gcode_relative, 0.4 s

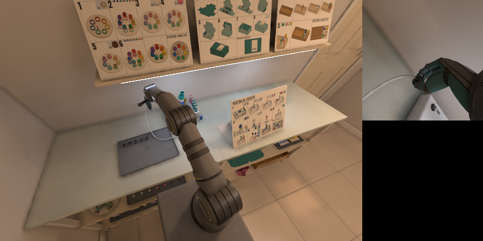R 693 117 138, 0 -5 -100, 99 17 0, 9, tips 13 29 104, 21 51 105, 6 51 105. Base. Head -19 49. Camera 14 134 735, 63 -21 -75, -32 -95 0

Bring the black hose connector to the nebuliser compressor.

G91 G1 X21.4 Y-80.0 Z-9.5 A-0.3 B-0.2 C-15.8 S0.0
M100 (thumb) 1.1 -0.8 0.6
